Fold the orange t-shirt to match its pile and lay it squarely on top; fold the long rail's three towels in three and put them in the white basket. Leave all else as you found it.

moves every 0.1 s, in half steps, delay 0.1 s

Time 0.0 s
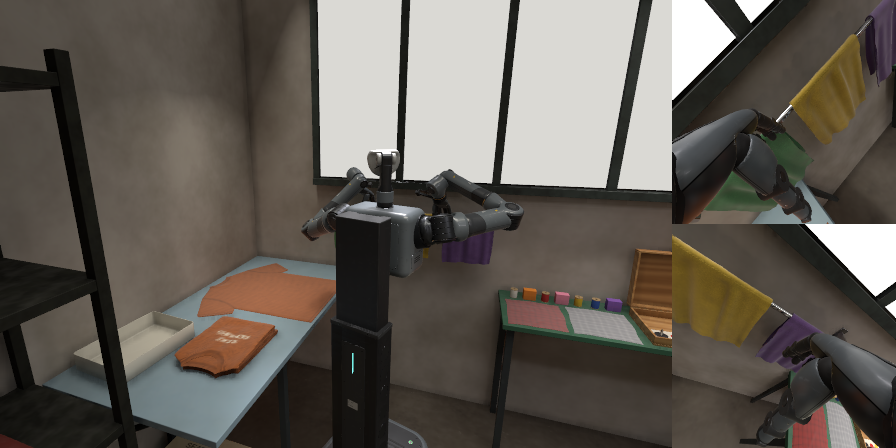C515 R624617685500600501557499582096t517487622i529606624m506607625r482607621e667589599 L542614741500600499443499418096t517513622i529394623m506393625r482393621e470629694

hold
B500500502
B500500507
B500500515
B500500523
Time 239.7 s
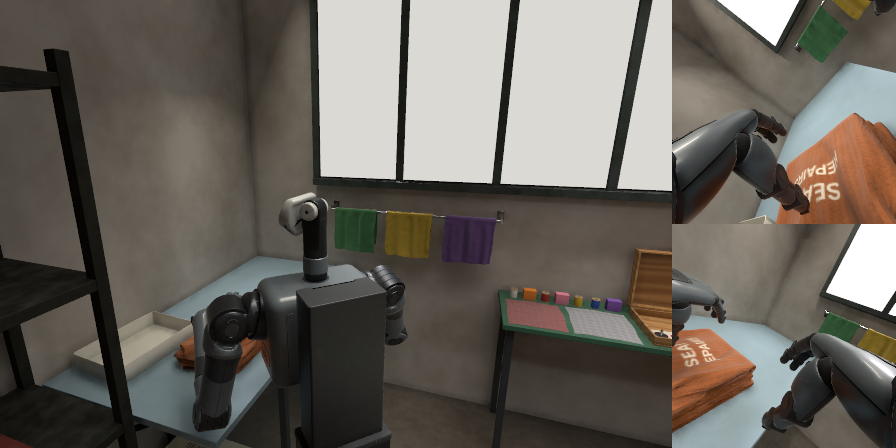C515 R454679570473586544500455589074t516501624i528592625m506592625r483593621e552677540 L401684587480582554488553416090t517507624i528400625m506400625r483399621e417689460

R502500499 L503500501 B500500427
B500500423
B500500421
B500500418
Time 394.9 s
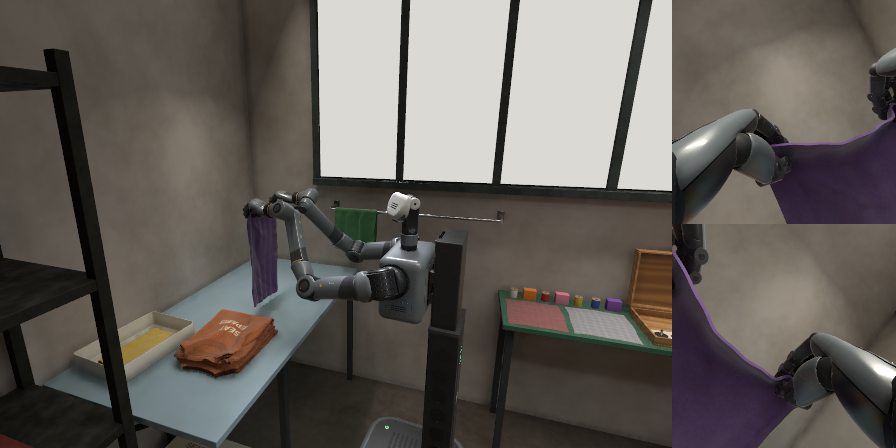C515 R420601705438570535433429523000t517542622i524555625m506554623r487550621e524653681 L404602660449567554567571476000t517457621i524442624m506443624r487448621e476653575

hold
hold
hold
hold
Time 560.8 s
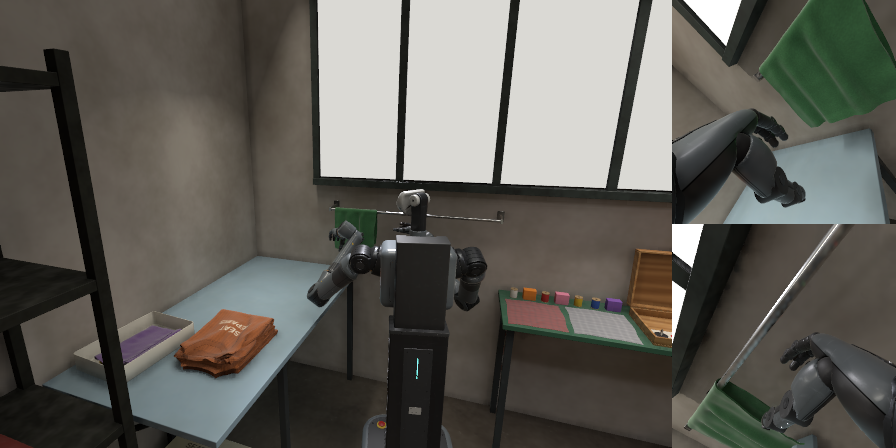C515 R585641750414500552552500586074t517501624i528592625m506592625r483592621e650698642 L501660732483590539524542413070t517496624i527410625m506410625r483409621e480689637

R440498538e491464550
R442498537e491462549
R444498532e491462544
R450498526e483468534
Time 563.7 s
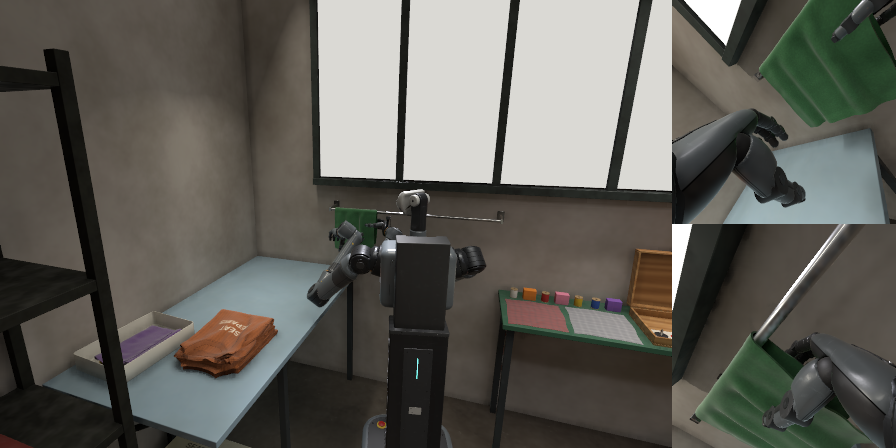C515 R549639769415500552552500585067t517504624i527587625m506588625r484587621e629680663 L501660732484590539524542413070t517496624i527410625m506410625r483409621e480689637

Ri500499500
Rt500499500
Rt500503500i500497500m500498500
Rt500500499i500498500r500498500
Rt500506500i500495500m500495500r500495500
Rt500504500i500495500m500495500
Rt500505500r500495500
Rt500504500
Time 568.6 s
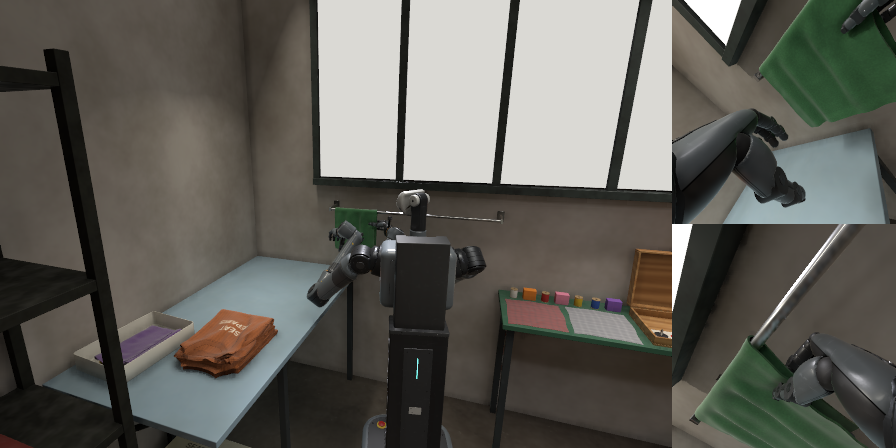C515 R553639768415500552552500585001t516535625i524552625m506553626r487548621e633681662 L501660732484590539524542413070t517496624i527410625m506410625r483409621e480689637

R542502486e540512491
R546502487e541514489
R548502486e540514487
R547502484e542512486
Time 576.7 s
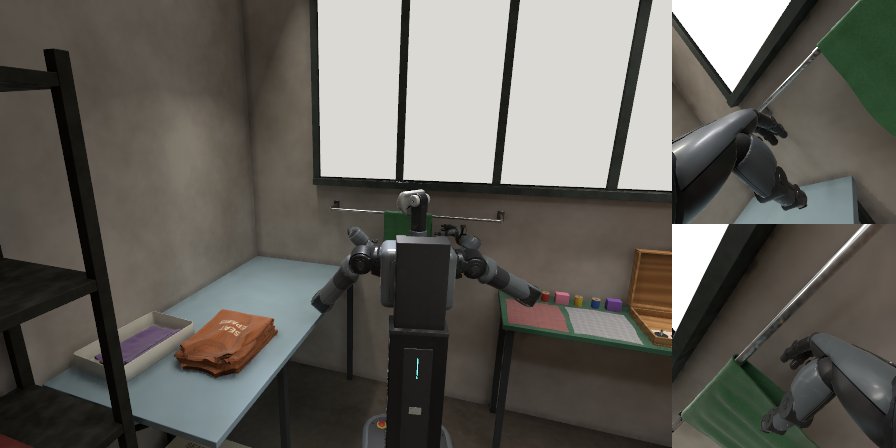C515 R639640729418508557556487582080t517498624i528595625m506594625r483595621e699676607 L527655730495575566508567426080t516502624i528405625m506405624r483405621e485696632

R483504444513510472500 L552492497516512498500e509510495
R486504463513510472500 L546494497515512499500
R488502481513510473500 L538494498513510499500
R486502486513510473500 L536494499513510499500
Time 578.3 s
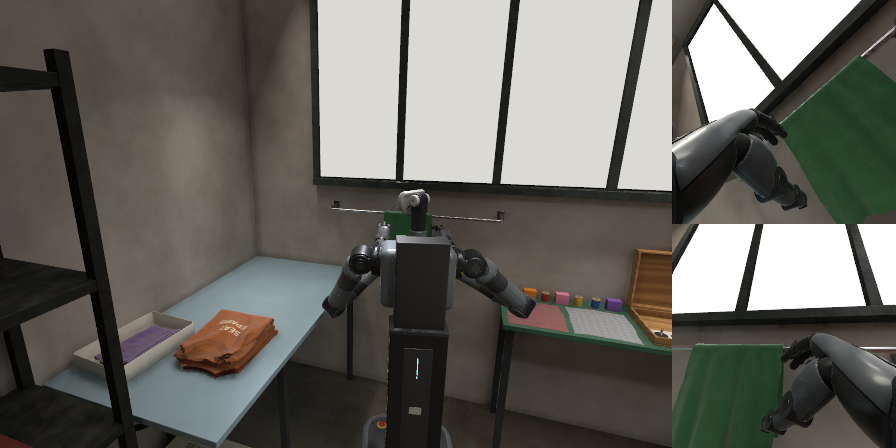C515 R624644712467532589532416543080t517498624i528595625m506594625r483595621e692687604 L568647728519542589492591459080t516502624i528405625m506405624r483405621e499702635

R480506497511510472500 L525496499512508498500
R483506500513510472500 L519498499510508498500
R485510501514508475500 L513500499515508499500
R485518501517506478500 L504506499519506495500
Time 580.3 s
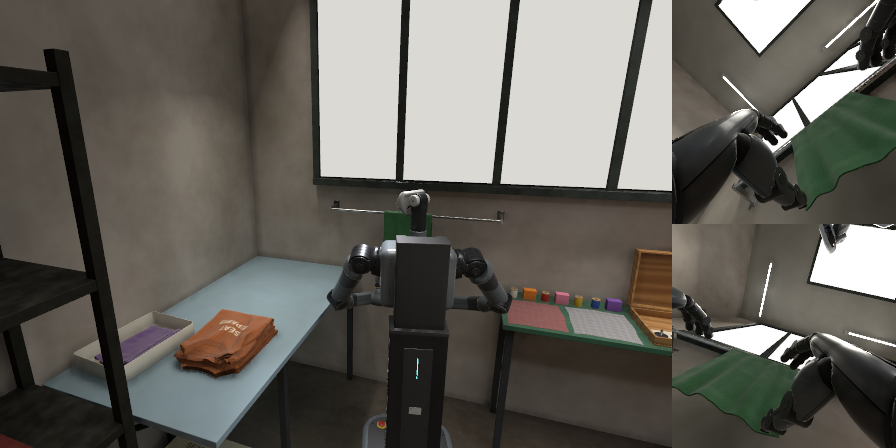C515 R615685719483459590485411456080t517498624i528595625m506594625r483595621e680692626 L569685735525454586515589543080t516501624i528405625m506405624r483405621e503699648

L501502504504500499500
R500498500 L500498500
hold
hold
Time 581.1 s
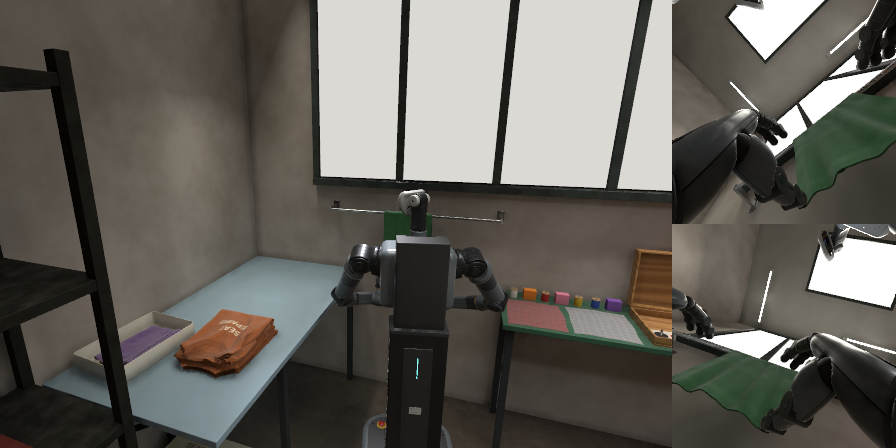C515 R615685722483455588484413453080t517498624i528595625m506594625r483595621e677692629 L570686738524450583517586547080t516501624i528405625m506405624r483405621e507697653

R503496535 L503492542
R505496541 L503490548
R508496544 L508490548500500500500
R513494544502500499500 L512492547
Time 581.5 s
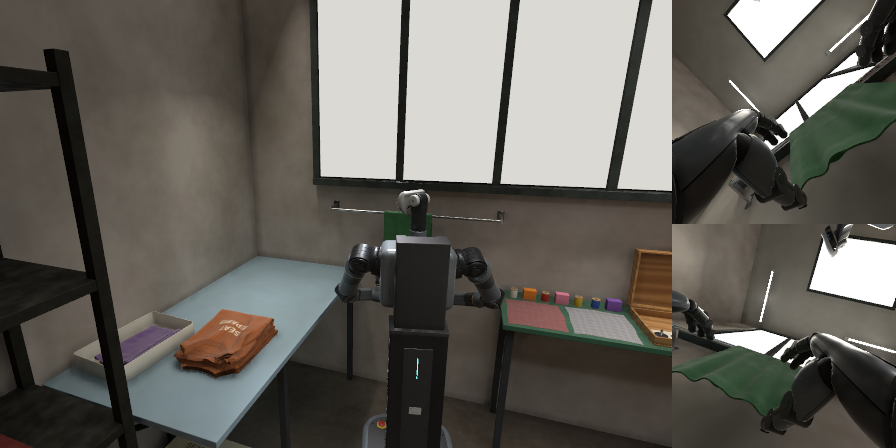C515 R616685730482455587483414452080t517498624i528595625m506594625r483595621e675691635 L570684747524449583517586548080t516501624i528405625m506405624r483405621e512695659

R514494542 L516494541
R512494538 L517494539e537462546
R512494532 L518496530499502498500e532448554
R509496524 L511496524e527446549
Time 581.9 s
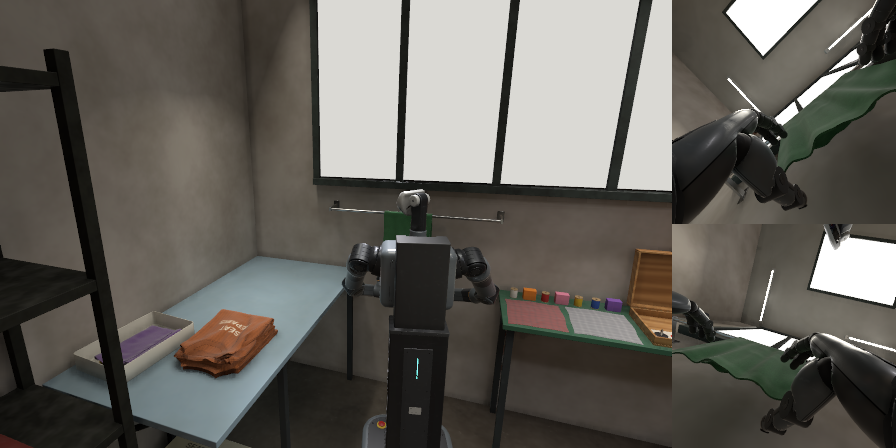C515 R619683739482454587483414451080t517498624i528595625m506594625r483595621e671689642 L574683756524449583517586548080t516501624i528405625m506405624r483405621e521688668

R506498515 L498496518501496502500e517460534
L494494511e506478515
R498498501
hold
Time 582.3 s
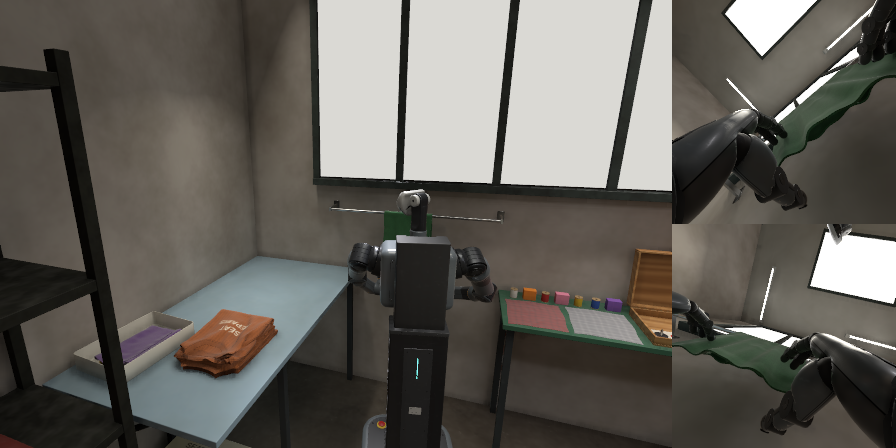C515 R620683743482454587483414451080t517498624i528595625m506594625r483595621e670688644 L574682761524449582517586549080t516501624i528405625m506405624r483405621e525680675

hold
hold
hold
hold
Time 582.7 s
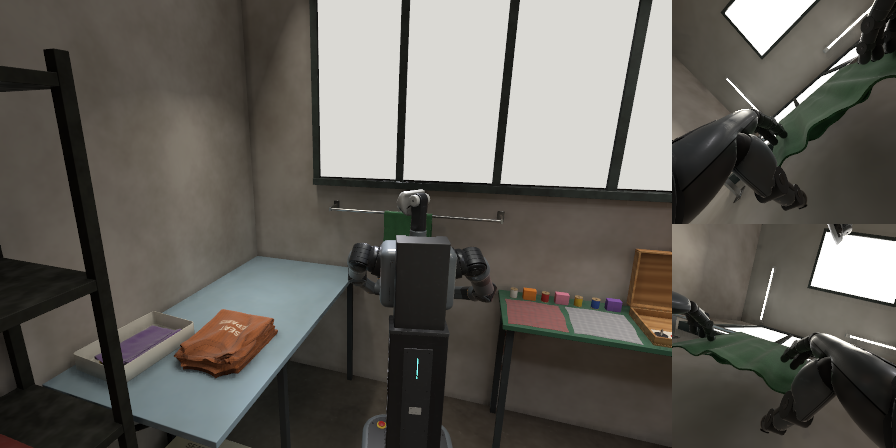C515 R620683743482454587483414451080t517498624i528595625m506594625r483595621e670688644 L574682761524449583517586548080t516501624i528405625m506405624r483405621e525680675

hold
R503492501 L500490500
R501482502 L501482502
R501476502 L503478501
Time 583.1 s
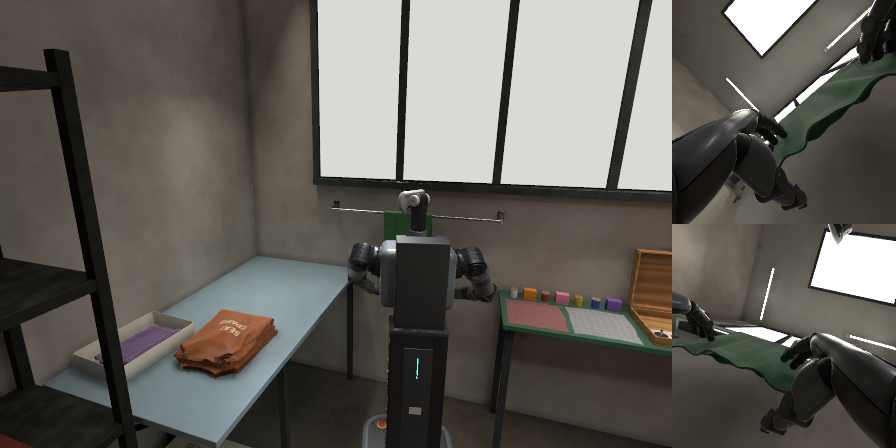C515 R620682743482454587483414451080t517498624i528595625m506594625r483595621e670688644 L574681761524449583517586548080t516501624i528405625m506405624r483405621e524680676

R501480502 L502478499
R500488500 L500486500
hold
hold
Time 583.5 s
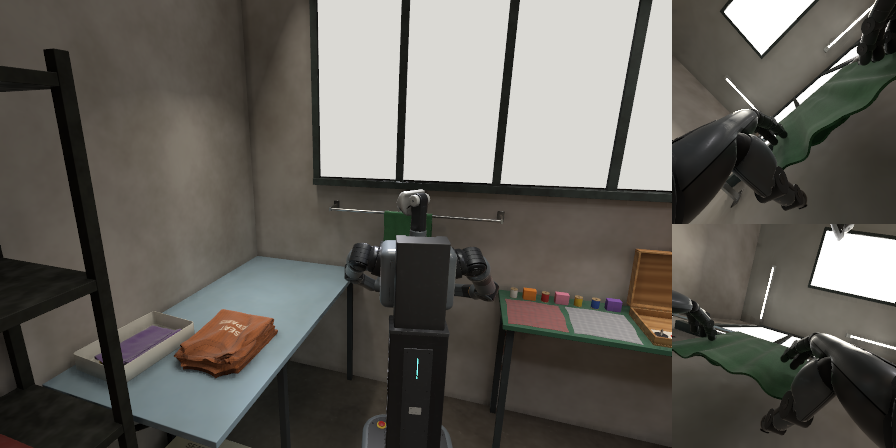C515 R620678743482454587483414451080t517498624i528595625m506594625r483595621e672687644 L575677761524449583517586548080t516501624i528405625m506405624r483405621e521678676

Rt500503500i500498500m500498500r500496500 Lt500498500i500502500m500503500r500503500
Rt500505500i500496500m500495500r500495500 Lt500496500i500504500m500505500r500505500
Ri500496500 Lm500505500
Rt500501500i500500499m500500499r500497500 Lt500496500i500504500
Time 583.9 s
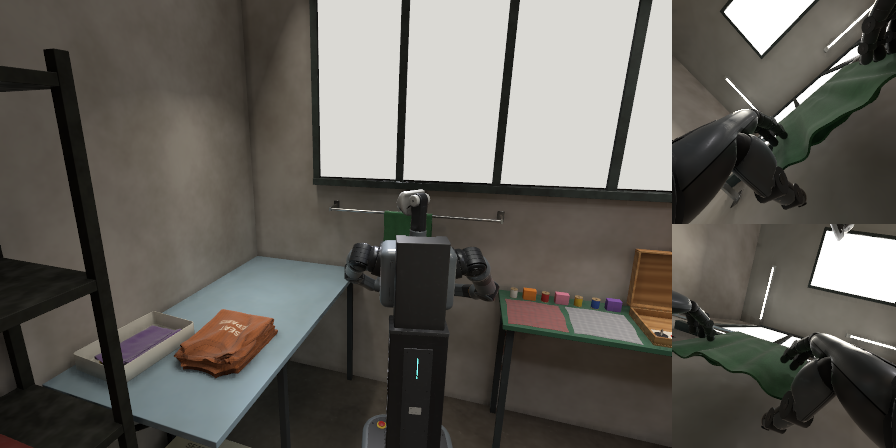C515 R620678743482454587483414451074t517502624i528592625m506591625r483591621e672687644 L575677761524449583517586548074t516499624i528408625m506409624r483409621e521678676

Rt500506500i500497500m500499499r500495500 Li500501500m500501500r500504500
Rt500502500i500498500m500499500r500499500 Lt501491500i500504500m500503500r500505500
Rt500505500i500496500m500497500r500496500 Lt500497500r500503500
Rt500501500 Lt500497500i500504500m500505500r500504500
Rt500504500i499495500m500495500r500496500 Lt500498500i500504500m500504500
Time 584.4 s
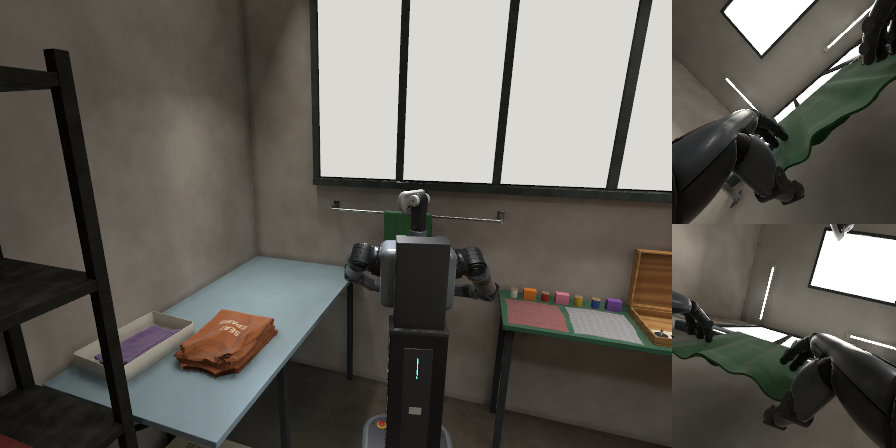C515 R620678743482454587483414451067t517506624i527589625m506589624r484587621e672687644 L575677761524449583517586548063t517492624i527412625m506412624r484414621e521678676

Rt500501500i500498500m500499500r500497500 Lt500499500i500500499m500501500r500504500
Rt500508500i500494500m500498500r500497500 Lt500493500i500503500m500501500r500503500
Rt500501500i500498500m500498500r500500501 Lt500499500m500501500r500499500
Rt500505500i500496500r500496500 Lt500496500i500504500m500502500r500503500
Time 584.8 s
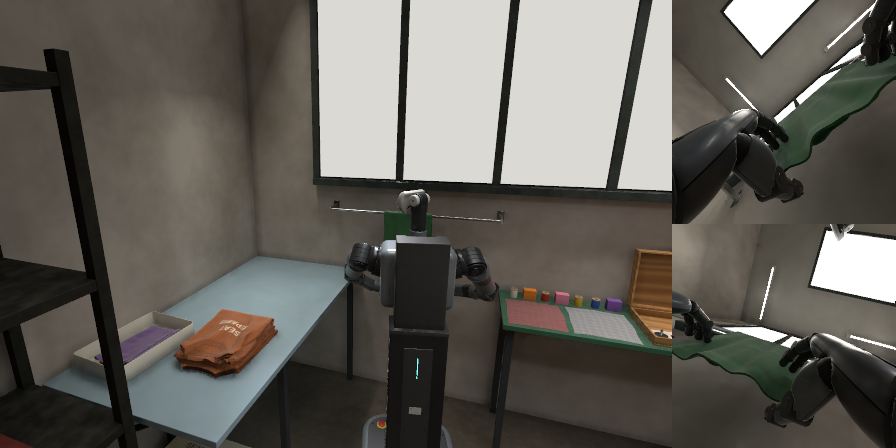C515 R620678743482454587483414451056t517511624i527583624m506586624r484583621e672687644 L575677761524449583517586548056t517488624i527416625m506416625r484418621e521678676

Rt500498500i500501500m500498500r500501500 Lt500502500i500501500m500501500r500498500
Rt500501500i500497500m500498500r500498500 Lt500499500i500502500m500503500r500503500
Rt500504500i500496500m500495500r500497500 Lt500497500i500505500m500505500r500503500
Rt500504500 Lm500505500
Ri500497500m500495500 Lt500496500i500502500m500501500r500505500
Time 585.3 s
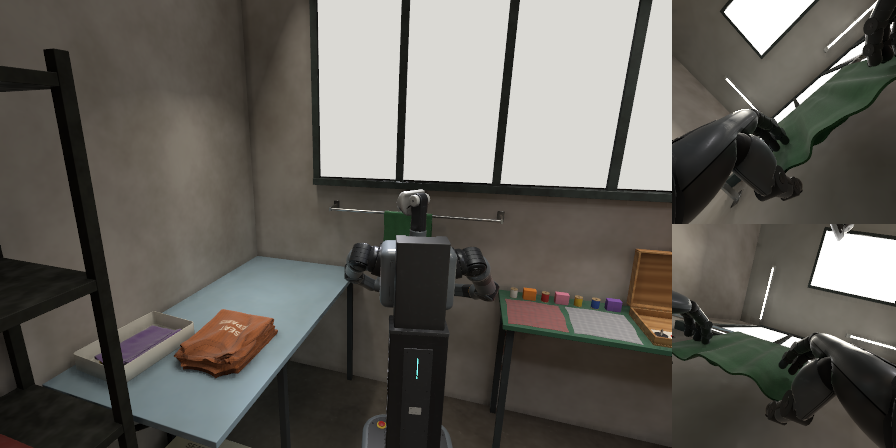C515 R620678743482454587483414451051t517513624i527580624m506582624r484580621e672687644 L575677761524449583517586548050t517487624i527420625m506420625r484420621e521678676

Rt500506499i500496500m500498500r500495500 Lt500499500i500501500m500501500r500501500
Rt501514498i499492499m500497499 Lt500496499i500503500m500502500r500505500
Rt501519497i499489499m500495499r500495500 Lt500489498i499507499m500504499r500505500
Rt500512498i499492499r500496500 Lt501487498i499509499m500505499
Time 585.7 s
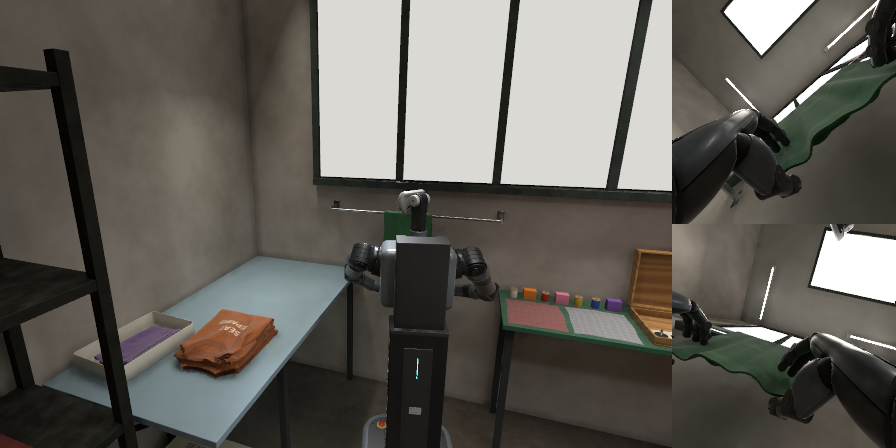C515 R620678743482454587483414451036t518523623i526573624m506578624r485575621e672687644 L575677761524449583517586548044t517483624i526423625m506422625r485424621e521678676

Rt500508499i500494500m500494500r501494500 Lt501488498i499508499m500505499r500504500
Rt500507499i500494499m500494500r501494500 Lt501487497i499509498m500507499r500504500
Ri500494499m500494500r500495500 Lt500488497i499508498m500507499r500505500
Rt501509497i499493498m500494499r500495500 Lt500490498i499507499m500507500r500505500
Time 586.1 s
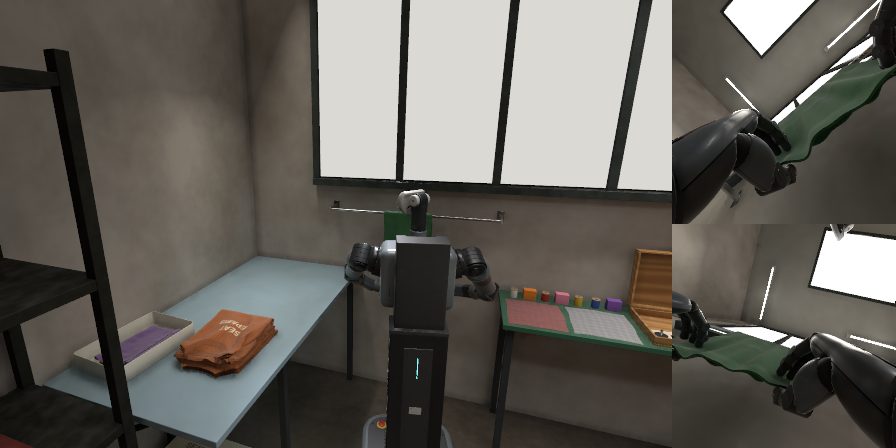C515 R620678743482454587483414451016t518535621i525564623m506570624r485568621e672687644 L575677761524449583517586548019t518467621i525434623m506429623r485430621e521678676

Rt501508498i499494499m500494499r500495500 Lt500493499i500505500m500505500r500505500
Ri500495499 Lt500495499i500504500m500504500r500505500
Rt500504499i500496500m500496500r500496500 Lt500495499i500505499m500505499r500505500
Rt500505499i500495499m500497500r500497500 Lt500496499i500505499m500505499r500505500
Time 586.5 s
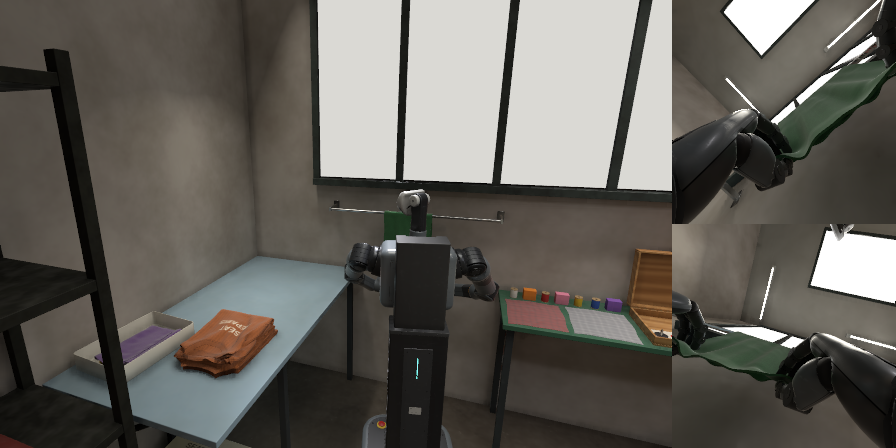C515 R620678743482454587483414451003t519542619i525559622m506564623r486563621e672687644 L575677761524449583517586548004t518458619i525441622m506436623r486436621e521678676

Rm500497500r500497500 Lt500496499i500505499
Rt500506498i500494498m500497499r500497500 Lt501496499m500503500r500503500
Rt500507498m500497500r500497500 Lt501495499i500506499m500502500r500503500
Ri499493499 Lt501494498m500503500
Rm500497500r500498500 Lt501494498i499507498r500502500
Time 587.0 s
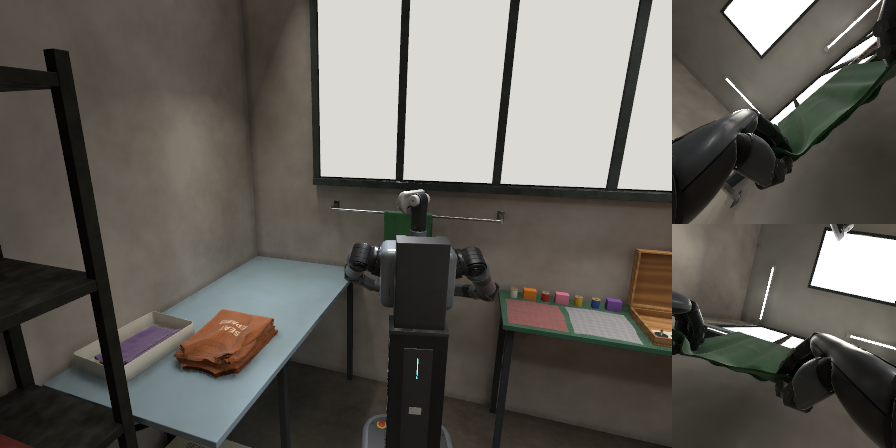C515 R620678743482454587483414451000t518543620i525559623m506561623r486559621e672687644 L575677761524449583517586548000t518457620i525442623m506441622r486442621e521678676

Rt501508497i499492498m500497499r500498500 Lt501493498m500503500r500502500
Rt501509497i499491497m500496499r500497500 Li499507498r500502500
Lt501492498r500502500
Rm500496499 Li499508497m500503499r500502500
Rt501510496i499491497r500499500 Lt501491497i499509497r500502500
Ri499490497m500496499r500499500 Lm500504499r500502500
hold
Rt501511496m500495498r500499500 Li499510497
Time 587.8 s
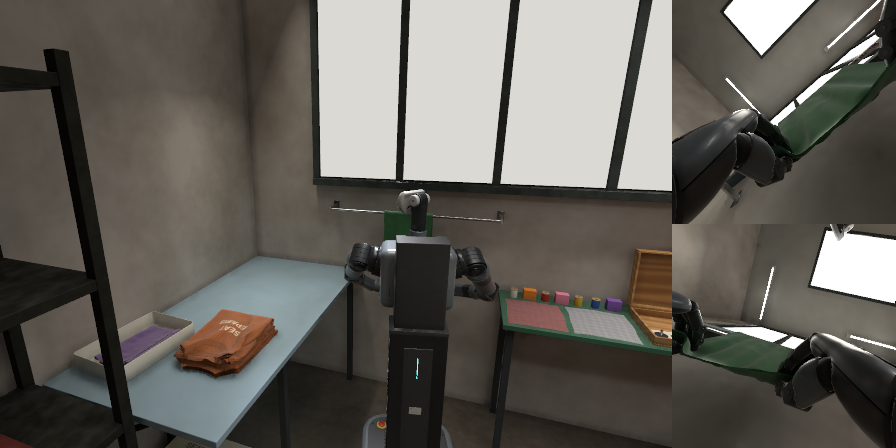C515 R620678743482454587483414451000t518542621i524557624m506559624r487555621e672687644 L575677761524449583517586548000t517457621i524443624m506443623r487446621e521678676

R496498491494500502500r500499500 L496498491496500501500m500504499r500501500
R491494478489502504500i499490496 L491496478490500502500t501490497
R489484466483502506500r500499500e529512453 L485488461482500505500t501489496i499510496r500501500
R485474456479500508500t501512495e535510441 L481478451478500509500m500504498r500502500
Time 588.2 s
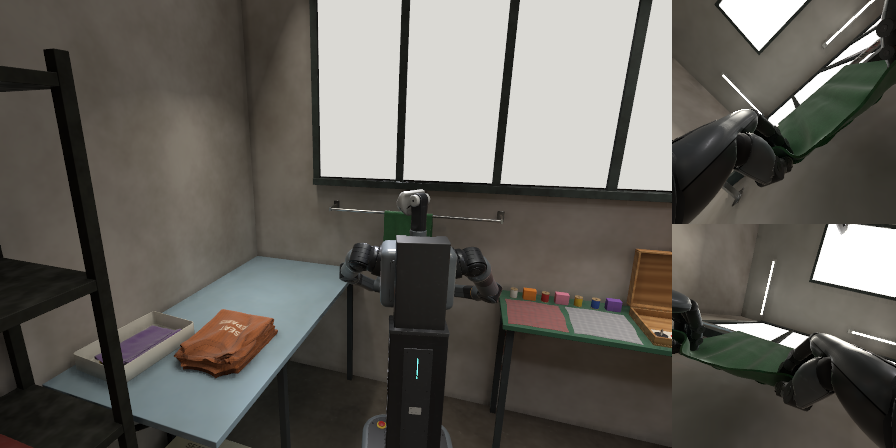C515 R619677740484459590485411457000t518542621i524557624m506559624r487554621e674688641 L574677758524454586516589543000t517457621i524443624m506444624r487447621e515678676

R485460450476500509500 L481466445476500509500i499511496m500505498
R485448450472500511500 L483456444473500508500
R491444459469500510500 L488450451471500509500t502488495
R496444467471498509500 L494448462471500509500
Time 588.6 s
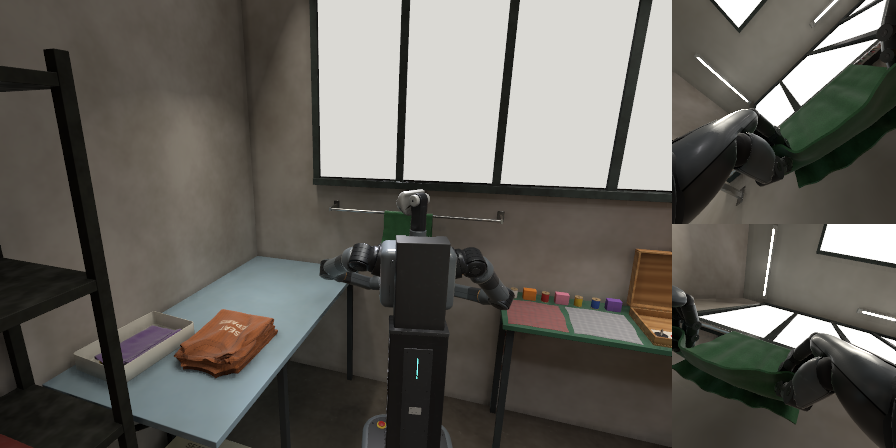C515 R616668730486478597491403477000t518542621i524557624m506559624r487553621e683689627 L569669747526475593508597524000t517457621i524444624m506444624r487449621e491672669

R501440474472498511500 L501442470471500509500
R506434476470498511500 L506432472471500509500e452450482
R510428475472498511500 L508426471471500509500
R510424477474500510500 L509424473474498510500
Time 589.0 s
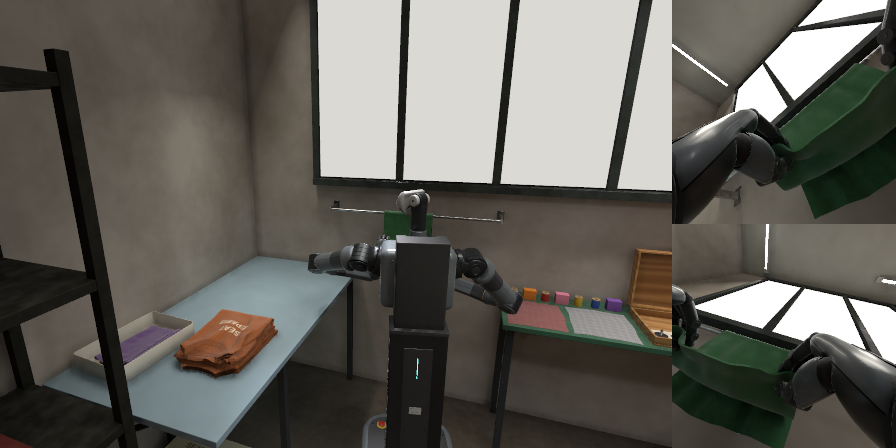C515 R616655725486500599499400500000t518542621i524557624m506558624r487553621e687689618 L569656740526499596501600501000t517457621i524444624m506444624r487449621e478662664

R512422480476500509500 L510422477476498509500
R511424483478498509500 L511422479477498507500i499511496e482454498
R512424487476498509500 L510422481477498507500
R513422489476500509500e520468546 L509422486475498507500
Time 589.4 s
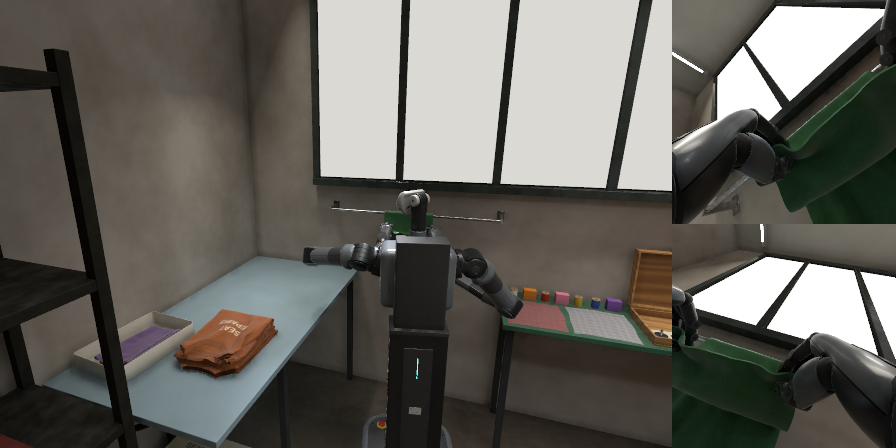C515 R618639720483518597506402519000t518542621i524557624m506558624r487553621e685692614 L572640735525520595494598481000t517457621i524444624m506444624r487449621e472652662

R509424490481500505500 L509422486481500505500m500505498
R508428493490500502500 L508424486493498503500r500501500
R509426495 L506424489498498501500e510466515
R509424496500500500500 L506424489500498500500e510462515
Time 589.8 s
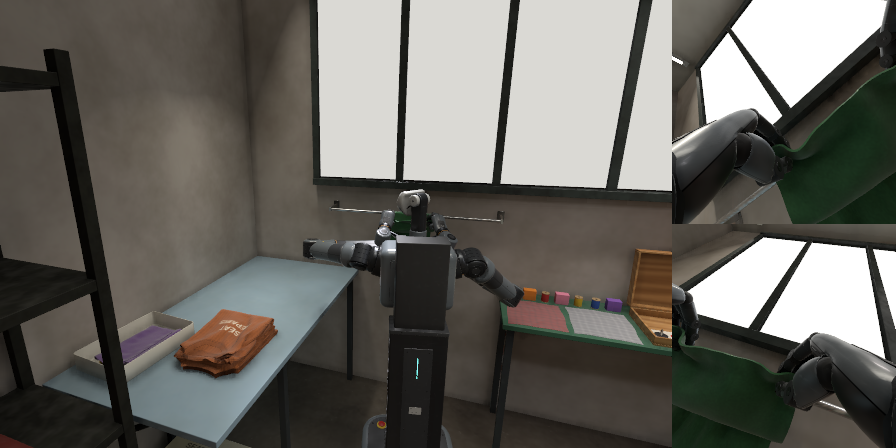C515 R620623718481528594509405530000t518542621i524556624m506558624r487553621e690684624 L574623732523531592491595470000t517457621i524444624m506445624r487449621e472643664

R509422495 L505424490500498500500e509466514
R506424493500500500500 L505424490
R507424495 L505424492500498500500
R507422497498498501500e513442540 L503424492e514464514
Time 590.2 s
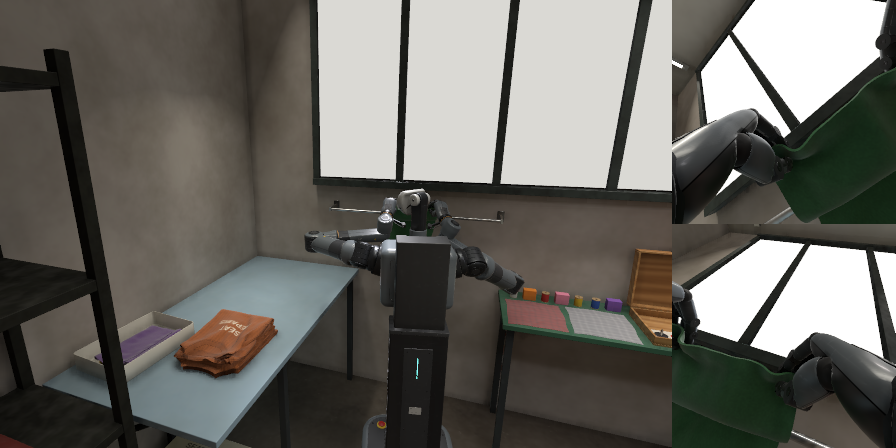C515 R622606716481529594509405531000t518542621i524556624m506558624r487553621e693673633 L575606730522532592491595469000t517457621i524444624m506445624r487450621e474636666

R507424497e512438536 L504424494500498500500e513460512
R507424495e507442534 L504422494e516464513
R504426494e503446529 L504426494e519466510
R503434497 L504434494
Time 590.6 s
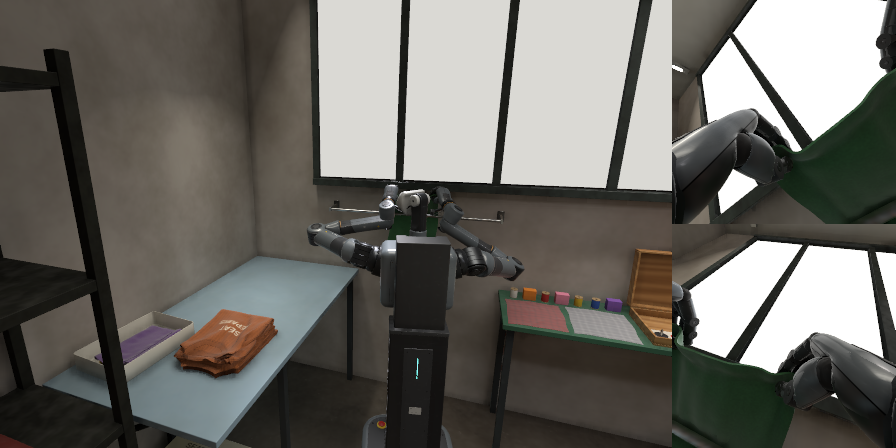C515 R623589716480529593508405532000t518542621i524556624m506558624r487553621e695660641 L576590729520532592491595469000t517457621i524444624m506445624r487450621e477628670

R504446499500498500500 L503446497500498500500
R504458499 L501460497
R502474499 L501476497
L501490497
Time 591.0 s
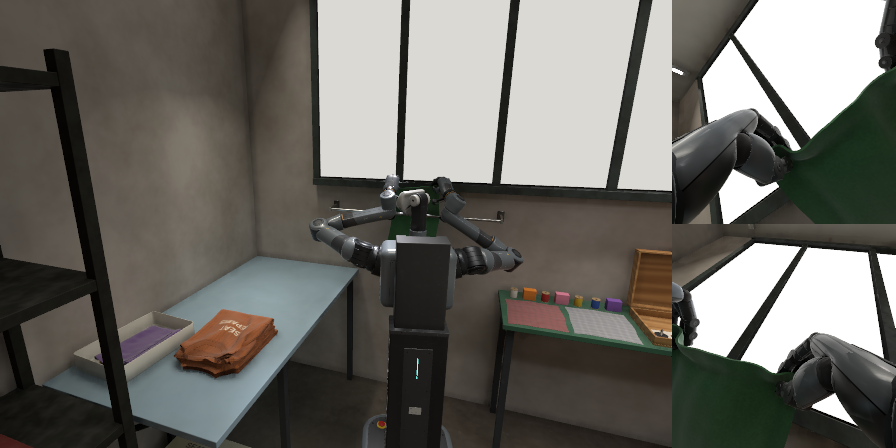C515 R624578715479530593508406532000t518542621i524556624m506558624r487553621e695651646 L576579728520532593491595469000t517457621i524444624m506445624r487450621e481622672

hold
hold
hold
hold
hold
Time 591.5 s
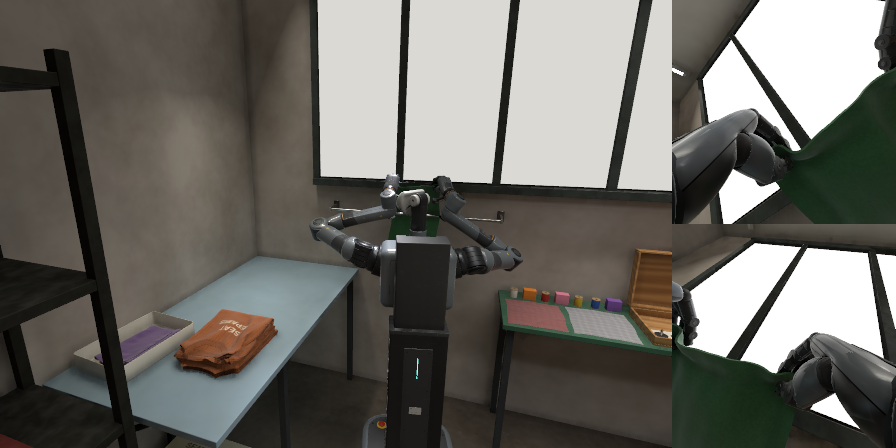C515 R624578716479529593508406532000t518542621i524556624m506558624r487553621e695650646 L577578728520532593491595469000t517457621i524444624m506445624r487450621e481622672

hold
R501486497 L499486498
R500470496 L499470496
R500456494 L499456492497500499500e508472499
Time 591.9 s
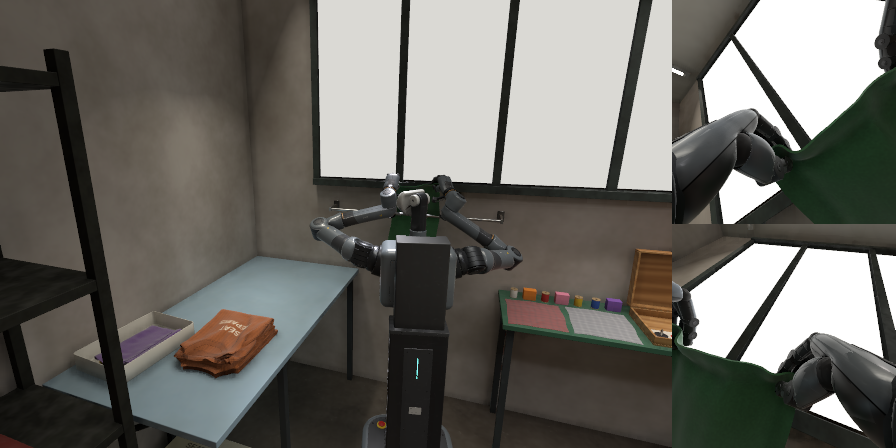C515 R624575715479529593508406532000t518542621i524556624m506558624r487553621e695650647 L577576728520532593491595469000t517457621i524444624m506445624r487450621e481622672

R499444492 L498444490
R500436489500498500500e495450515 L499436487500498500500
R500430489e496442512 L499430487
R501428491 L499426487
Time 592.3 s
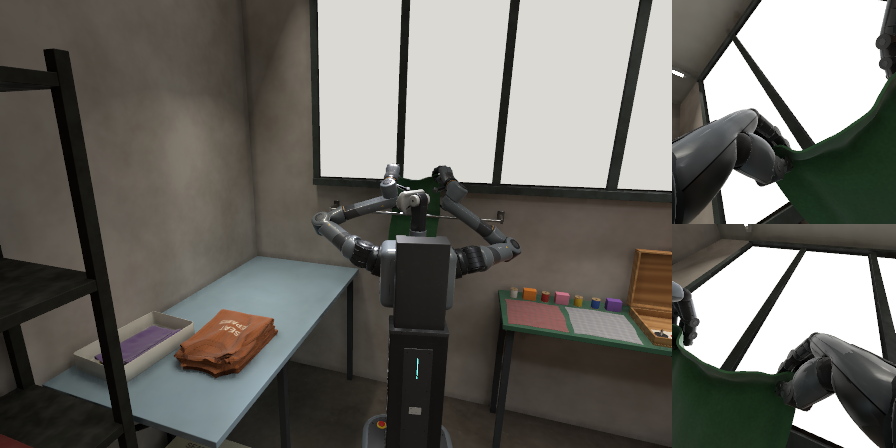C515 R623563714478530593508406532000t518542621i524556624m506558624r487553621e694641650 L576564726519533592492594468000t517457621i524444624m506445624r487450621e484615673

R500430489 L499428487
R498428490500498500500 L498430488
R499428492 L498430488500498500500e521460498
R499428492 L498428488e524456495
